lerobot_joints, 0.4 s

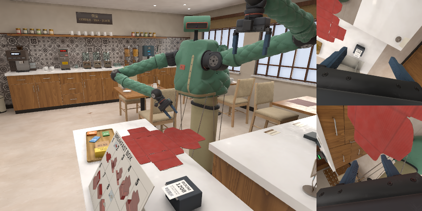R joints 70 40 -108 137 -115 36 72, 360 68 983, -24 68 -70, 32 -62 -71, 60. L joints 6 106 12 98 109 -105 11, 577 705 1475, 0 0 -100, 0 100 0, 110. Torso joints 836. Base. Camera 1375 1091 1499, -62 -73 -29, -76 65 0
{"right_j1.pos": 70.3, "right_j2.pos": 39.8, "right_j3.pos": -108.5, "right_j4.pos": 137.1, "right_j5.pos": -115.2, "right_j6.pos": 35.8, "right_j7.pos": 72.4, "right_grip.pos": 55, "left_j1.pos": 5.9, "left_j2.pos": 106.2, "left_j3.pos": 12.2, "left_j4.pos": 97.9, "left_j5.pos": 109.0, "left_j6.pos": -104.8, "left_j7.pos": 11.3, "left_grip.pos": 100, "t1.pos": 836.1, "forward.pos": 0.0, "left.pos": 0.0, "turn_left.pos": 0.0}

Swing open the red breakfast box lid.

{"right_j1.pos": 53.5, "right_j2.pos": 41.3, "right_j3.pos": -102.9, "right_j4.pos": 138.1, "right_j5.pos": -137.2, "right_j6.pos": 40.9, "right_j7.pos": 95.8, "right_grip.pos": 50, "left_j1.pos": 5.8, "left_j2.pos": 106.3, "left_j3.pos": 12.2, "left_j4.pos": 97.8, "left_j5.pos": 109.0, "left_j6.pos": -104.8, "left_j7.pos": 11.2, "left_grip.pos": 100, "t1.pos": 836.0, "forward.pos": 0.1, "left.pos": 0.1, "turn_left.pos": 0.0}
